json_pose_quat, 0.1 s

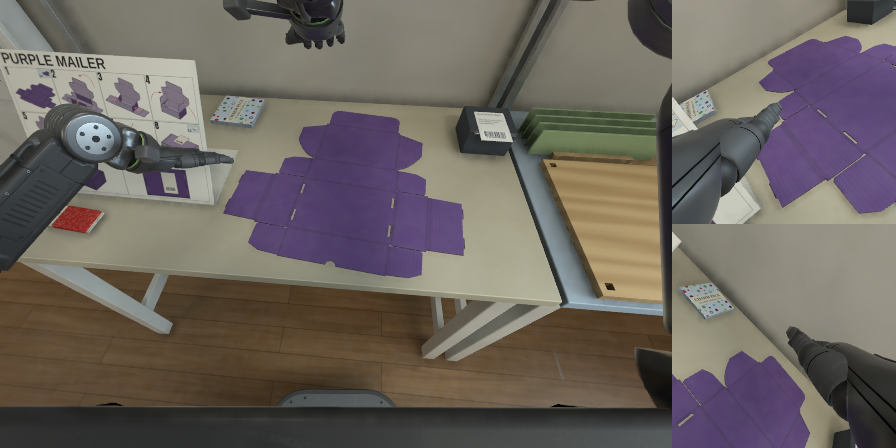R 568 40 1123, 0 0 -100, 100 0 0, 23, tips 47 87 62, 22 119 84, 4 127 88, -15 122 82, -34 104 70. L 495 247 944, -24 -30 -92, -94 32 14, 24, tips 47 -87 62, 23 -118 85, 3 -129 85, -15 -121 82, -33 -104 71. Base. Head 0 55. Camera 126 2 1373, 56 0 -83, 0 -100 0
{"right": {"position": [0.568, 0.040, 1.123], "rotation": [0.000, 0.707, 0.707, -0.001], "gripper": 0.023, "thumb": [0.047, 0.087, 0.062], "index": [0.022, 0.119, 0.084], "middle": [0.004, 0.127, 0.088], "ring": [-0.015, 0.122, 0.082], "little": [-0.034, 0.104, 0.070]}, "left": {"position": [0.495, 0.247, 0.944], "rotation": [0.190, 0.582, -0.789, 0.052], "gripper": 0.024, "thumb": [0.047, -0.087, 0.062], "index": [0.023, -0.118, 0.085], "middle": [0.003, -0.129, 0.085], "ring": [-0.015, -0.121, 0.082], "little": [-0.033, -0.104, 0.071]}, "base": [0.000, 0.000, 0.000], "head": [0.003, 0.968]}

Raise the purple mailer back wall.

{"right": {"position": [0.567, 0.040, 1.123], "rotation": [-0.001, 0.707, 0.707, -0.001], "gripper": 0.022, "thumb": [0.047, 0.088, 0.062], "index": [0.023, 0.120, 0.081], "ring": [-0.015, 0.121, 0.082], "little": [-0.034, 0.104, 0.071]}, "left": {"position": [0.512, 0.221, 0.936], "rotation": [0.163, 0.552, -0.818, 0.014], "index": [0.023, -0.119, 0.083], "ring": [-0.015, -0.122, 0.082], "little": [-0.034, -0.105, 0.071]}}
